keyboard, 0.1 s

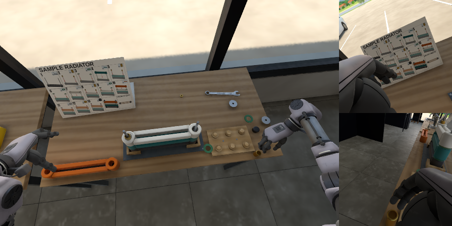R 481 786 188, 5 91 -41, -99 0 -13, 40, tips 15 19 124, 23 75 126, 5 74 125, -11 40 66, -27 37 60. L -382 538 123, 19 98 6, 30 0 -95, 96, tips 15 12 123, 26 -105 124, 5 -106 125, -16 -106 122, -40 -102 103. Base. Head -17 64. Camera 874, 0 90 44, 100 0 0

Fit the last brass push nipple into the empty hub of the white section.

R> a4 f4 s1
